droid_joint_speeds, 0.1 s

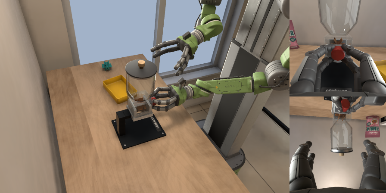R joints -54 -35 35 123 113 82 105, 436 18 1072, 91 16 -37, -17 98 0, 126, tips 18 -74 147, 18 74 147, -18 74 147, -18 -74 147. L joints -39 -41 45 66 54 49 18, 496 60 909, 100 -2 0, -2 -100 0, 16, tips 18 16 147, 18 -16 148, -18 -15 147, -18 15 147. Torso joints 751. Base. Camera 848 670 1559, -34 -67 -66, -91 41 5

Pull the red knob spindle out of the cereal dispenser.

[-0.01, 0.00, 0.00, 0.00, -0.01, 0.00, 0.00, 0.00, 0.000, 0.000, 0.000, 0.000, 0.000, 0.000, 0.000, 0.000, 0.000, 0.000, 0.000, 0.000, -0.01, -0.01, 0.00, 0.00, 0.00, 0.01, 0.00, 1.00, 0.000, -0.031, -0.023, 0.000, 0.044, -0.042, 0.000, 0.045, -0.033, 0.000, -0.044, -0.033, 0.000, 0.000, 0.000, 0.00]
